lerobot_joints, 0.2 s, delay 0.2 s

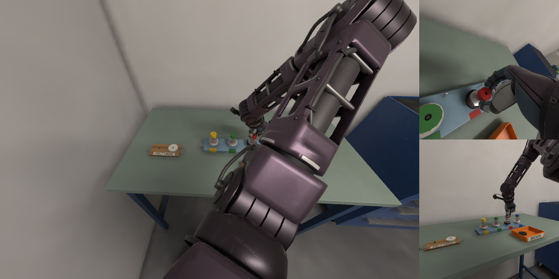R joints 19 130 -75 125 62 -54 143, 127 -559 936, 1 -1 -100, -44 -90 0, 31, tips 12 17 104, 20 61 105, 5 61 105, -9 34 55, -19 34 49. Torso joints 649. Base. Head -61 46. Camera 88 -74 1371, 34 -61 -72, -88 -48 0
{"j1.pos": 18.8, "j2.pos": 130.4, "j3.pos": -74.5, "j4.pos": 124.9, "j5.pos": 61.9, "j6.pos": -54.4, "j7.pos": 142.7, "grip.pos": 39, "thumb_x.pos": 11.9, "thumb_y.pos": 17.3, "thumb_z.pos": 104.0, "index_x.pos": 19.9, "index_y.pos": 61.2, "index_z.pos": 105.2, "middle_x.pos": 5.4, "middle_y.pos": 61.1, "middle_z.pos": 105.1, "ring_x.pos": -8.5, "ring_y.pos": 34.1, "ring_z.pos": 55.2, "little_x.pos": -18.6, "little_y.pos": 33.9, "little_z.pos": 49.0, "t1.pos": 648.5, "forward.pos": 0.0, "left.pos": 0.0, "turn_left.pos": 0.0, "pan.pos": -61.2, "tilt.pos": 46.0}

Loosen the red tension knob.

{"j1.pos": 3.1, "j2.pos": 123.9, "j3.pos": -58.9, "j4.pos": 103.8, "j5.pos": 107.2, "j6.pos": -70.5, "j7.pos": 158.5, "grip.pos": 39, "thumb_x.pos": 11.7, "thumb_y.pos": 16.6, "thumb_z.pos": 104.2, "index_x.pos": 20.2, "index_y.pos": 61.8, "index_z.pos": 105.3, "middle_x.pos": 5.2, "middle_y.pos": 60.8, "middle_z.pos": 105.2, "ring_x.pos": -8.6, "ring_y.pos": 34.1, "ring_z.pos": 55.4, "little_x.pos": -18.4, "little_y.pos": 33.9, "little_z.pos": 49.0, "t1.pos": 647.2, "forward.pos": -0.1, "left.pos": 0.0, "turn_left.pos": 0.0, "pan.pos": -61.2, "tilt.pos": 46.0}
